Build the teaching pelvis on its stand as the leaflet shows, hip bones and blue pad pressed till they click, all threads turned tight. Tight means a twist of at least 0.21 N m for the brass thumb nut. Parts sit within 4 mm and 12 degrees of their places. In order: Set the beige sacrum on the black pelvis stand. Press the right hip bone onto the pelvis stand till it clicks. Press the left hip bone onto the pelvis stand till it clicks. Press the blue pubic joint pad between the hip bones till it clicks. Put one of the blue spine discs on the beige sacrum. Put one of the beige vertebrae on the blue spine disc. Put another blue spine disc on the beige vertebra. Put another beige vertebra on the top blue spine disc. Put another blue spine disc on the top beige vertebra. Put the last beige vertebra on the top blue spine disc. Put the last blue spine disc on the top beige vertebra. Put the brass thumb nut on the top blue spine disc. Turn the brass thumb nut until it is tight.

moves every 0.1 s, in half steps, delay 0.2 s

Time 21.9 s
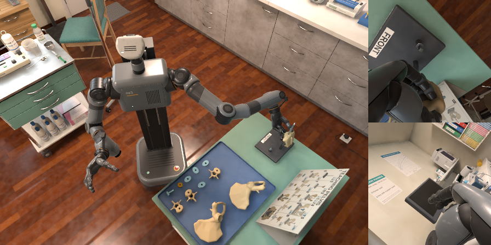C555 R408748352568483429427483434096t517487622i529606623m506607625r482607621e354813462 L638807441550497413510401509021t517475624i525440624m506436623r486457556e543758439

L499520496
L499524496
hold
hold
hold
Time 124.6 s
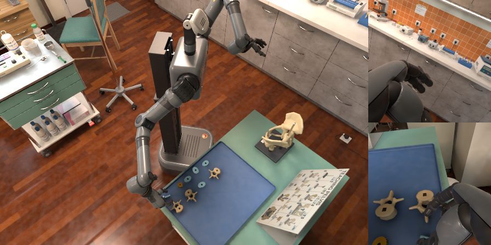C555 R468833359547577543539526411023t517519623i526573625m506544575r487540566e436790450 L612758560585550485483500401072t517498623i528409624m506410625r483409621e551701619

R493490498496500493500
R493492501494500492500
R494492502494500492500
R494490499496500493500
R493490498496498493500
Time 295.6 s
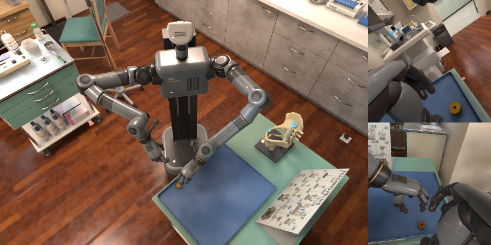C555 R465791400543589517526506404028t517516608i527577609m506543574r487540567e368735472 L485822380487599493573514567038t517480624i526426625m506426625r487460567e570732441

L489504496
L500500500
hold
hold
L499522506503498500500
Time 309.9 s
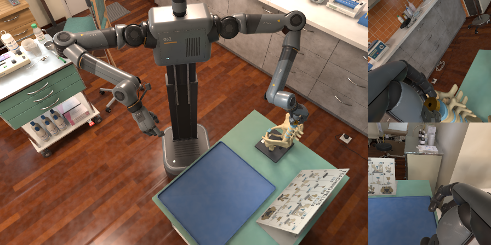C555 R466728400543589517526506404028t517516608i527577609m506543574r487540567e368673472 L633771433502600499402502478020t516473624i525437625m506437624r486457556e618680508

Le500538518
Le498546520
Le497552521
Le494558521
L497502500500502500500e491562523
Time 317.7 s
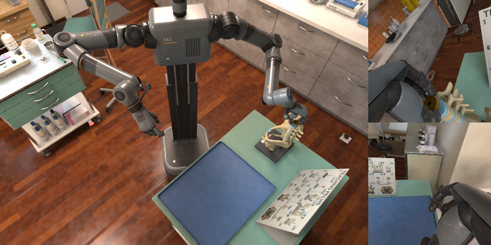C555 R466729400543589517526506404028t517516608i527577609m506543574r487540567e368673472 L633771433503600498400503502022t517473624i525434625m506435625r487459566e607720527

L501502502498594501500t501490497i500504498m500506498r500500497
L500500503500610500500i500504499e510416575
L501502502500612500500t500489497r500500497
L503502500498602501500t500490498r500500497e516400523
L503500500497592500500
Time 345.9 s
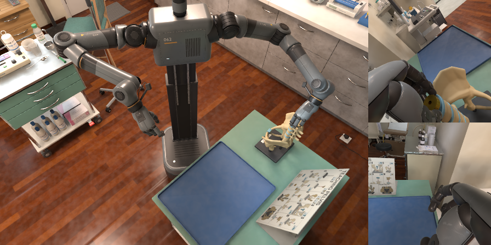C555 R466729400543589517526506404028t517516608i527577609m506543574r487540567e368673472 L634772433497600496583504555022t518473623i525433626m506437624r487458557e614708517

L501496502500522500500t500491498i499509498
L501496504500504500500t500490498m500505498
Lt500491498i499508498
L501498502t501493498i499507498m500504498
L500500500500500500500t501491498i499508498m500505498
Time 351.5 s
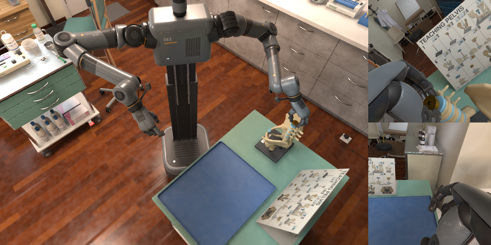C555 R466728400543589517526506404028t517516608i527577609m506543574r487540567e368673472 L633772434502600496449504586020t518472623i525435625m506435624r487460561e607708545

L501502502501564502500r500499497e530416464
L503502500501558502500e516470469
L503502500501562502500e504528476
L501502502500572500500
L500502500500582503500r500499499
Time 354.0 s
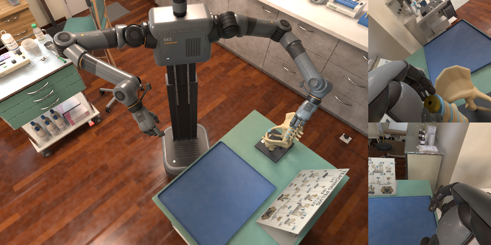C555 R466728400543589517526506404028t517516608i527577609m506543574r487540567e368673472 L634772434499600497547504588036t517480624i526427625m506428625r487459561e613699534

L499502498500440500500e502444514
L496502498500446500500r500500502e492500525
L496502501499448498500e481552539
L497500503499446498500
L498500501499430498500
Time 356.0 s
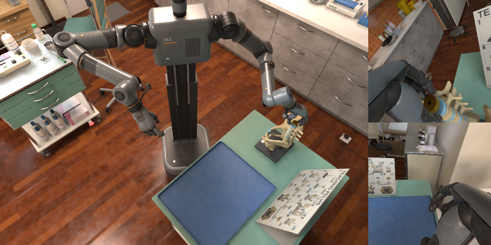C555 R466729400543589517526506404028t517516608i527577609m506543574r487540567e368673472 L633772434503600499400503504031t517477624i526430625m506430625r487460567e599732527

Lt500496500i499507499m500505500
L498500501500502500500t500496500i500502500m500505500
L498500501500510500500t500501500m500506500
L498500501500522500500t500497499i500504499m500502499
L498502501498556501500t500493498i499507498m500503498r500500498e515462555
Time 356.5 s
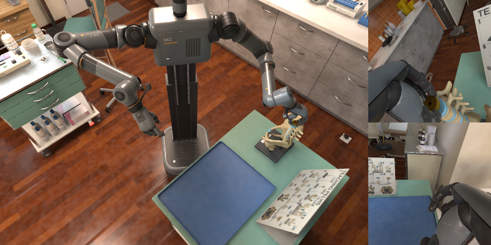C555 R466729400543589517526506404028t517516608i527577609m506543574r487540567e368673472 L634772434503600499400503507022t517474624i525434625m506436625r487460567e599731527

L498502501500590503500t500487497i499508497m500504497r500500497
L498502504500606503500t501488497
L498502504498606501500r500500497e524414563
L500502503498602501500r500500497
L500502503500596503500t501491498i499509498m500505498
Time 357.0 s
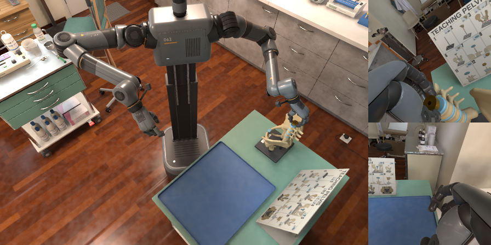C555 R466728400543589517526506404028t517516608i527577609m506543574r487540567e368673472 L634772434502600497433504574020t517472623i525435625m506436624r487460563e604715544

L500502503498582504500r500500497
L501502502498566501500
L503502503498556501500e520444468
L503500503501554502500t501490498i499508498m500505499r500499498
L501500502501564502500e502542477
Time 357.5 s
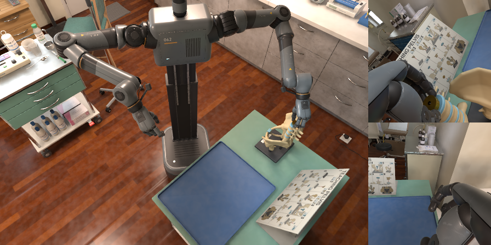C555 R465729400543589517526506404028t517516608i527577609m506543574r487540567e368673472 L634772434500600496499504600020t517472623i525435625m506436624r487459559e613690540

L501502502500576503500
L498502501500584503500r500499498
L500500500500596503500
L500500500501604502500
L500500500500608500500
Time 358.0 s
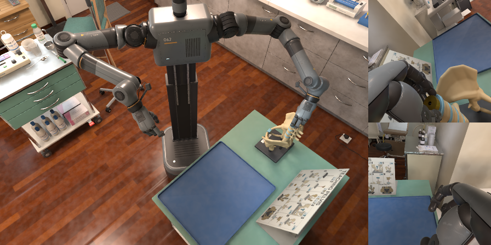C555 R466728400543589517526506404028t517516608i527577609m506543574r487540567e368673472 L634772434497600496565505576022t518473624i525432626m506437624r487458557e614703528

L502498499500598500500t500489497i499509497r500499500
L503498500500560500500t500489497i499509497
L501498502500522500500t500489497i499507498m500505498
hold
hold
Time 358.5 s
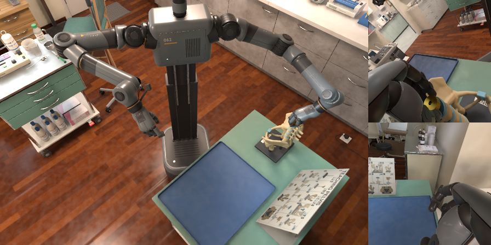C555 R466729400543589517526506404028t517516608i527577609m506543574r487540567e368673472 L634773434496600498598505519020t518472623i525435625m506437624r486457556e614708508

L500498500502498499500t501492498i500505499m500504498
L500498500502494499500t500498500i500501500m500501500
L500498500500480500500t500501500i500499500m500499500
L500498500500464500500t500501500i500499500m500499500
L500500503500438500500t500502500i500498500m500498500e505482569
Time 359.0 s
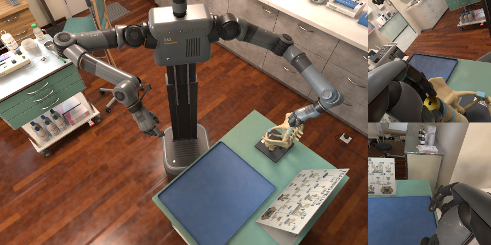C555 R466729400543589517526506404028t517516608i527577609m506543574r487540567e368673472 L634772433496600498597504526022t517474624i525434625m506436625r486457556e614708509

L498502504499412498500t501502500i500498500m500497500
L498502504500402497500t501505500i501494500m500493500r500501502
L498502504502402499500t500506500m500492500r500502506
L497502503500414500500m500493500r500503506
L499502498499428498500t499501500i500499500m500495500r500502506e499436545
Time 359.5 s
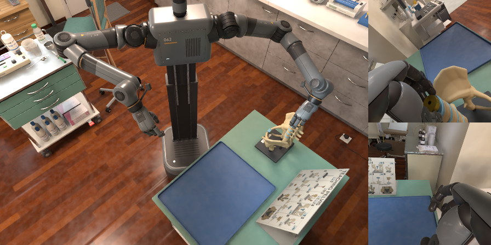C555 R466728400543589517526506404028t517516608i527577609m506543574r487540567e368673472 L634772434498600497552503586033t517478624i526428625m506430624r487458559e614700531

L502502499499434498500t500499500m500499500r500501505e506416516
L500502500499440498500m500501500e502436512
L496502501499446498500t500499500m500502500e492502525
L493500501499448498500
L496500501499444498500r500500501e472590542
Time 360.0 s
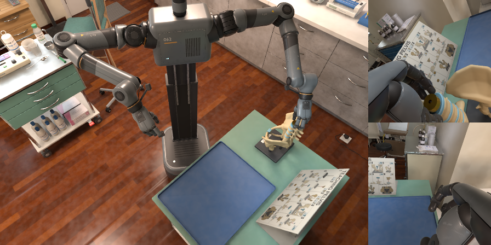C555 R466729400543589517526506404028t517516608i527577609m506543574r487540567e368673472 L634773434500600497494503600036t517479624i526427625m506427624r487460566e614688539

L500500500499426498500
L500500497499408498500
L499498496500400497500
L496498495500400497500
L497500497500400497500e480574433
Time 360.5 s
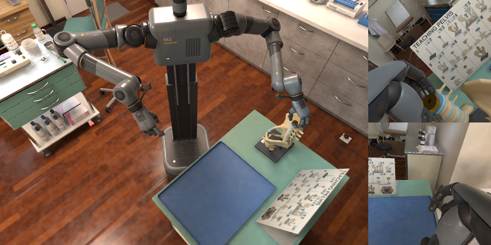C555 R466728400543589517526506404028t517516608i527577609m506543574r487540567e368673472 L634772434501600497429503570035t517479624i526427625m506427624r487460567e604716543

L499500498502406499500
L499500498502430499500
L500502500503458500500
L501500502503482500500
hold
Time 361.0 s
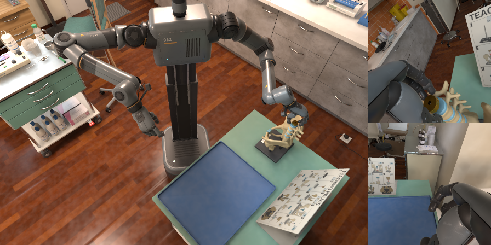C555 R466729400543589517526506404028t517516608i527577609m506543574r487540567e368673472 L633772434503600498400503506035t517479624i526427625m506427624r487460567e600730528

L498500501
hold
Lt500497500i500505499m500503500
L502502499t500495500i499507499m500505500
L502502499t500495500
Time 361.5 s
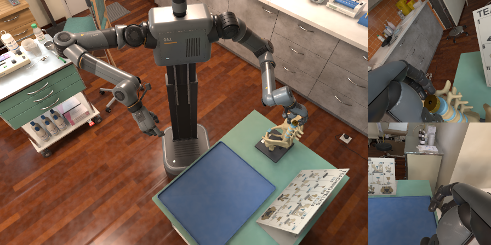C555 R466728400543589517526506404028t517516608i527577609m506543574r487540567e368673472 L633772434503600499400503505034t517478624i526428625m506428624r487460567e600731527

Lt500495500i500504500m500505500
Lt500496500i500499500m500505500
Lt500496500
Lt500500499i500501500m500500501
L500500500500508500500t500496499i500503500m500502499r500500499
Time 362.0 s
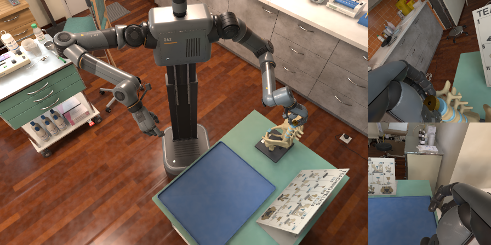C555 R466728400543589517526506404028t517516608i527577609m506543574r487540567e368673472 L634772434503600499400503505023t517473624i525432624m506434625r487460567e600731527

L500502500500526500500t501492498i500505499m500504498r500500497
L498502501500560500500t500495499i500503499m500503498e516456557
L500502503500592500500t500494499r500500497
L500502503498606501500t500494498m500503499r500500497
L500502503500604503500t500492498i500503499r500500497
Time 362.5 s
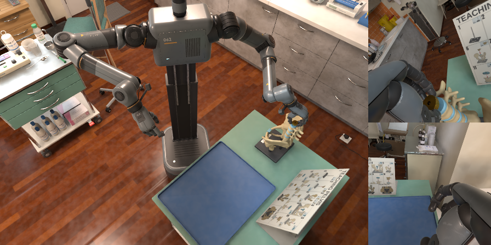C555 R466728400543589517526506404028t517516608i527577609m506543574r487540567e368673472 L633773434503600498411504545021t517472623i525434624m506435624r487460564e602722538

L501502502500598503500t500492498i500505499m500504499r500500497e534398529
L503502500500594503500t500491498i500506499m500505499r500500497
L501502502498578501500
L501502502498562501500r500499498
L503502500500552503500r500499498e521436459
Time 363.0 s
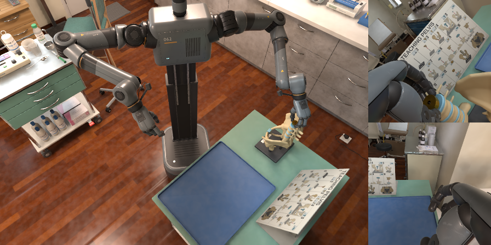C555 R466728400543589517526506404028t517516608i527577609m506543574r487540567e368673472 L633772434501600496479504598020t517471623i525434624m506435624r487460559e612694543

L503502500501550502500e508492478
L502500499501558502500e498560488
L502502499501572502500r500499499e490600485
L499502498500584503500
L499502498500594503500
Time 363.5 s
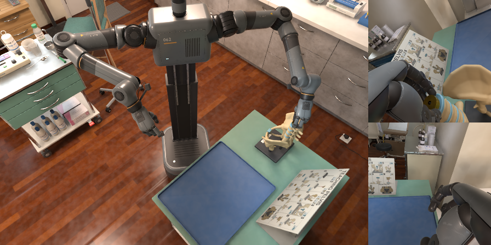C555 R465728400543589517526506404028t517516608i527577609m506543574r487540567e368673472 L634772434500600496532504595021t518471623i525432625m506436624r487459557e613698536

L500500497500604503500
L500500497501608502500
L499500496501604502500e501514382
L499498498501570502500
hold
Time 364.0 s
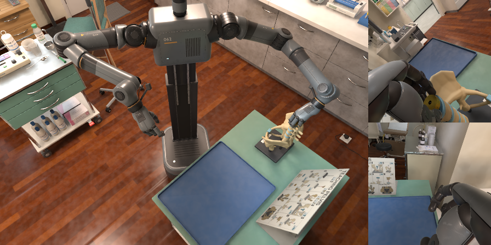C555 R466729400543589517526506404028t517516608i527577609m506543574r487540567e368673472 L634773433497600497592504540022t518472624i525432625m506436624r487458557e614707518

L498498501502506499500
hold
Lt500491498i500504499r500499500
L497498500500498500500t500497499i500501499m500501499
L497500500500494500500t500501500i500499500m500499500r500501500
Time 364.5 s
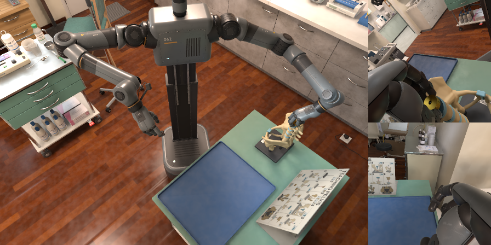C555 R466728400543589517526506404028t517516608i527577609m506543574r487540567e368673472 L634773433496600498598504520020t518472623i525434625m506436624r487458557e614708507

L498500501500480500500t500501500r500501500
L498500501500464500500t500502500i500498500m500498500
L498500501502440499500t500502500i500497500m500497500e504482567
L497502503502416499500t501504500i500495500m500494500r500500501
L498502504500404500500t500505500m500494500r500501505
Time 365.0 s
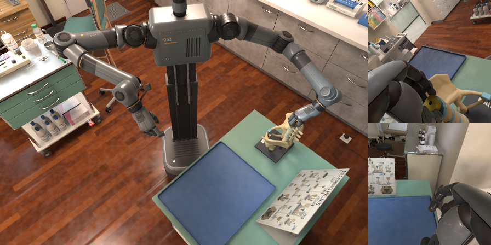C555 R466729400543589517526506404028t517516608i527577609m506543574r487540567e368673472 L634773433497600498589504546026t517475624i525431624m506434624r487458557e615706516

L499502506500402500500t500505500i500498500m500495501r500502506e496448589
L498502504499414498500r500502506
L497500500499430498500t500501500r500500505
L502500499499438498500t500499500e506412510
L502500499499444498500r500499503e505410496
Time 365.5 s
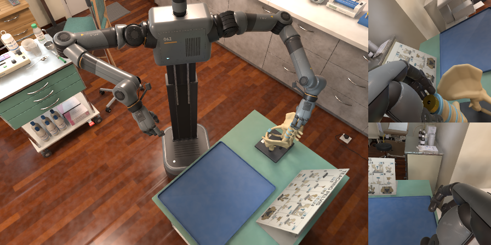C555 R466728400543589517526506404028t517516608i527577609m506543574r487540567e368673472 L634773434499600497527504596036t517480623i526428624m506428625r487460564e614692535

L497502500500452500500e499462506
L494500499498458501500r500500501e490536532
L496500501497458500500
L500500503499454498500
L500500500500436497500
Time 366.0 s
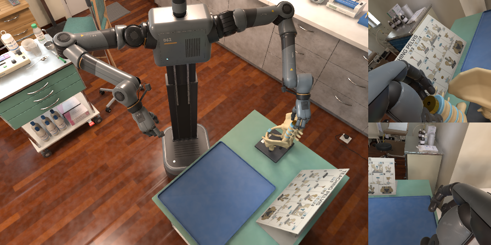C555 R465729400543589517526506404028t517516608i527577609m506543574r487540567e368673472 L633773434500600496483504598035t517479623i526428624m506428625r487459567e613689540

L500500497500414497500e452638517
L499498496500402497500
L496500495500400497500
L499500496500400497500
L500500497502404499500
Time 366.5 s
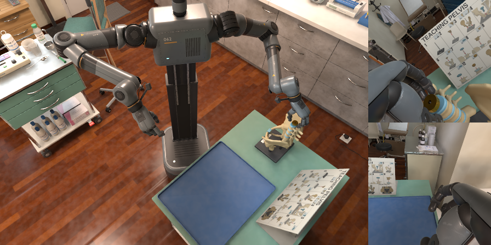C555 R465728400543589517526506404028t517516608i527577609m506543574r487540567e368673472 L633772434502600497419504558035t517479623i526428624m506428625r487459567e603720541

L499498498502428499500
L500500500502454499500
L501500502502478499500
hold
L501500502503500500500
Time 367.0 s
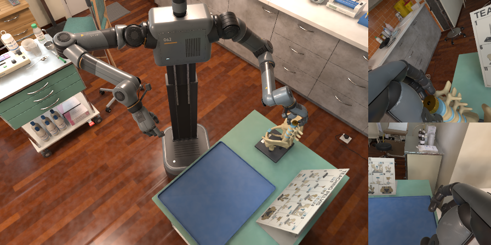C555 R466729400543589517526506404028t517516608i527577609m506543574r487540567e368673472 L633772433503600498400503504035t517479623i526428624m506428625r487459567e599732527

hold
Lt500498500i500502500m500503500
L500500500500500500500t500495500i500504500m500506500
Li500504500
Lt499496500i500504500m500500499
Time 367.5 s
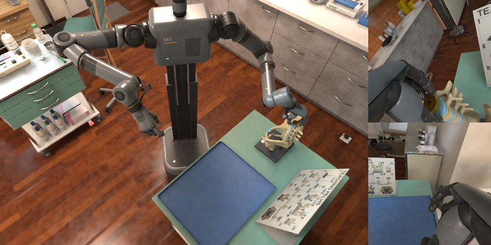C555 R466729400543589517526506404028t517516608i527577609m506543574r487540567e368673472 L634772433503600499400503504032t517477623i526430624m506429625r487459567e599731527

Lt499496500i500504500m500500499
Lt500496500i500504500
L500500500t500496500i500499500
L500500500500508500500t500498499i500502499m500502499
L501500502500520500500t501495498i500504499m500503499r500500498e510484521
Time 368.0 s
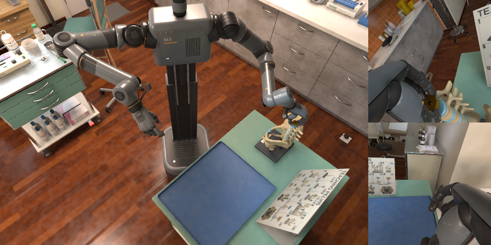C555 R466729400543589517526506404028t517516608i527577609m506543574r487540567e368673472 L633772434503600499400503504025t517472624i525433625m506430625r487459567e599731527

L503502503500552500500r500500497
L503502503498586501500t501496499
L501500504500604503500t500495499m500501500r500500497e523424580
L501502504498608501500t499494499m500501500r500500497
L503502503498602501500t499493499i500504499m500502500
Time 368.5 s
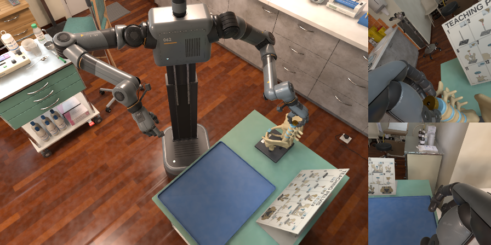C555 R465729400543589517526506404028t517516608i527577609m506543574r487540567e368673472 L633772434502600498418503558022t518471623i525434624m506432624r487459564e603720540

L504502502500594503500i500505498r500500497e540384508
L504502502500584503500t499492498i500506498m500503499
L504502502498568501500r500500497
L506502501498554501500t498491498i500507499m500504499r500499497e522432464
L506502501498552501500e509486477
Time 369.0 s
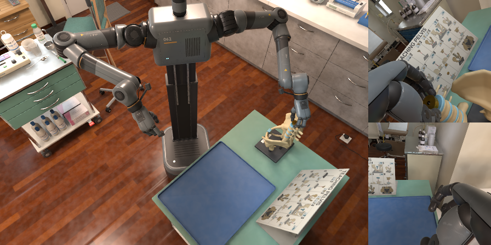C555 R465729400543589517526506404028t517516608i527577609m506543574r487540567e368673472 L633773434500600496487504599021t518470623i525434624m506433623r487459559e613691541

L504500499500558500500e498552488
L504500499501570502500r500499499e492594481
L503502497500582503500
L502502496498594504500
L502500496500602503500
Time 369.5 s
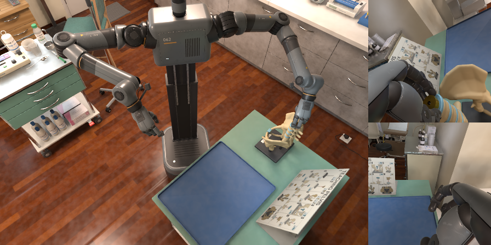C555 R465728400543589517526506404028t517516608i527577609m506543574r487540567e368673472 L634773434499600496545504589022t518471624i525432625m506434624r487458557e613702534

L503500495498608501500t498489497i499509498
L503500495498608501500e502512381
L502498496501574502500
L500498497501532502500
hold
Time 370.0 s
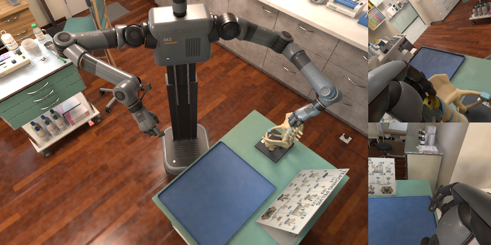C555 R466729400543589517526506404028t517516608i527577609m506543574r487540567e368673472 L634773434496600498597504523021t519471624i525433625m506434623r486458556e614708509

hold
hold
hold
hold
hold
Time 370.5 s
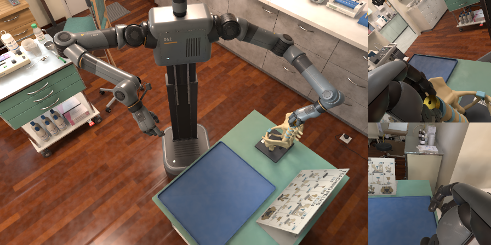C555 R466728400543589517526506404028t517516608i527577609m506543574r487540567e368673472 L634773434496600498598505520021t518471623i525433625m506434623r486458556e614708507

hold
L497500497499498498500t500494499i500504499m500502500
L497500500499492498500t500499500i500501500m500501500
L497500500500480500500t500501500i500499500m500499500
L499500498501464502500t500501500i500498500m500498500
L497502500500436500500t500501500i500497500m500497500
